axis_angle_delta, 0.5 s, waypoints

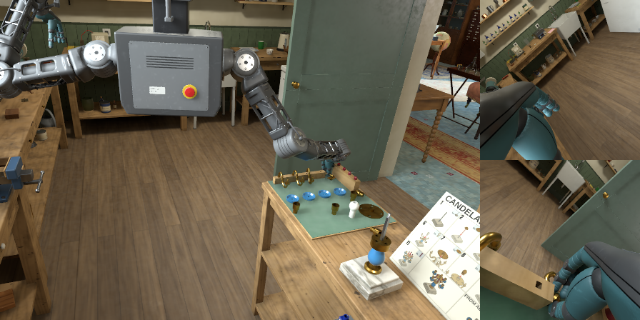R 255 -714 27, 9 -16 -98, 99 6 9, 12, tips 15 34 124, 24 61 125, 6 61 125, -10 40 66. L 325 501 572, 0 0 -100, -100 0 0, 96, tips 15 12 123, 21 -106 124, 4 -106 125, -13 -107 122. Base. Camera -1243 -124 861, 88 -9 -46, -7 -100 6

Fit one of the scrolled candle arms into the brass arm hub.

right position: 0.0 0.1 -0.1; gripper: 0.7; thumb: 0.0 0.2 0.0; index: 0.0 0.0 0.0; middle: 0.0 -0.8 0.0; ring: 0.0 0.0 0.0
left position: 0.0 0.0 0.0
base: 0.0 0.0 0.0
